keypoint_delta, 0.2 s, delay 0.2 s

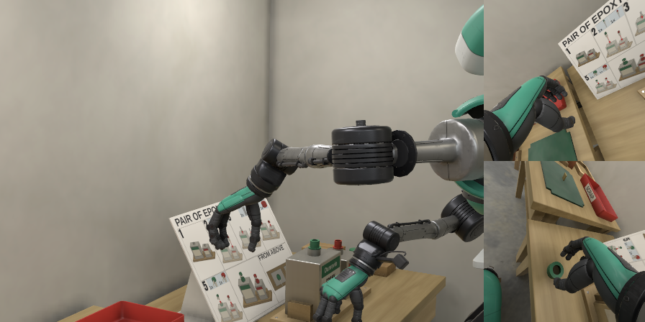R 219 623 1567, 0 100 0, -92 0 -40, 49, tips 15 15 124, 24 79 126, 6 79 125, -10 40 66, -21 39 60. L -5 428 1556, 1 100 0, 89 -1 -45, 48, tips 15 -16 124, 21 -78 125, 4 -79 125, -12 -79 122, -27 -81 109. Base. Camera 674, 0 16 99, 100 -1 0

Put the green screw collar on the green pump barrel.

R498517502499499497507500501t500500500m500500500r500500500l500500500 L500500500496500502504500498t500500500i500500500m500500500r500501500l500500500 B500500500
